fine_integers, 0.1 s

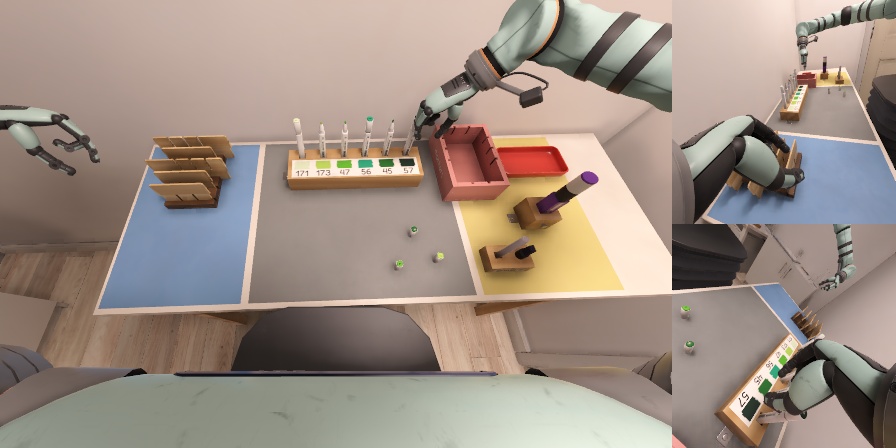R 504 -184 174, 0 -1 -100, -9 100 -1, 15, tips 13 20 104, 13 59 106, 5 36 62. L 407 438 206, -44 -36 -82, -64 76 0, 15, tips 13 -20 104, 13 -59 105, 6 -36 62. Base. Head 0 57. Camera 122 1 552, 43 0 -90, 0 -100 0
50372,-18449,17417,-1462,31348,-150,1487,1315,1998,10446,1302,5873,10553,485,3616,6202,40673,43818,20560,8798,-24057,2670,1533,1321,-1988,10447,1298,-5914,10510,565,-3648,6181,0,0,0,-3,9987

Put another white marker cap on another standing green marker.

46052,-18697,14284,-2846,31433,-143,1522,1329,1981,10449,1342,5829,10548,476,3684,6143,40715,43822,20539,8798,-24055,2662,1562,1335,-1976,10449,1293,-5933,10560,564,-3652,6175,-2,6,-1,-5,9984
